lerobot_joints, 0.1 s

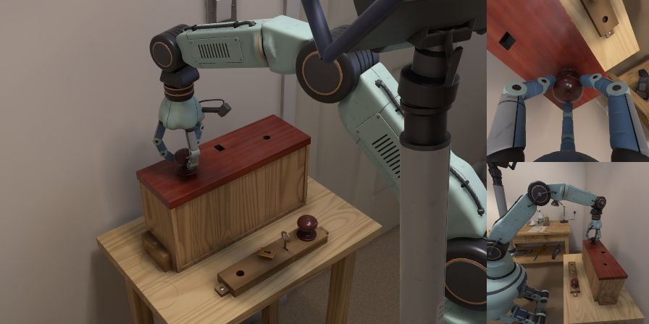R joints -16 32 64 -3 74 -95, 567 158 976, 0 0 -100, -36 93 0, 43, tips 0 -30 146, 26 15 146, -25 14 147. Torso joints 193. Base. Camera -321 671 1673, 65 -49 -58, -61 -79 -1
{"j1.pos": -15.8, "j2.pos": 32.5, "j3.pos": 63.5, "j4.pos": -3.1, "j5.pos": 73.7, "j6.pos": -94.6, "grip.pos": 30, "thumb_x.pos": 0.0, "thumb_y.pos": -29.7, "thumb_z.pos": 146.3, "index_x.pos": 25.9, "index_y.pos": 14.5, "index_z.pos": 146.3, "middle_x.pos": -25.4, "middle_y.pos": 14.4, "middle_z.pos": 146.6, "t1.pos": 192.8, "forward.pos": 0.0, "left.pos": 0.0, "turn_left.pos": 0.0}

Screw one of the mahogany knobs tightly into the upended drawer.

{"j1.pos": -15.9, "j2.pos": 32.5, "j3.pos": 63.5, "j4.pos": -3.2, "j5.pos": 73.7, "j6.pos": -73.1, "grip.pos": 17, "thumb_x.pos": 0.0, "thumb_y.pos": -1.6, "thumb_z.pos": 132.3, "index_x.pos": -8.1, "index_y.pos": -4.5, "index_z.pos": 125.3, "middle_x.pos": 8.6, "middle_y.pos": -5.6, "middle_z.pos": 124.6, "t1.pos": 192.8, "forward.pos": 0.0, "left.pos": 0.0, "turn_left.pos": 0.0}
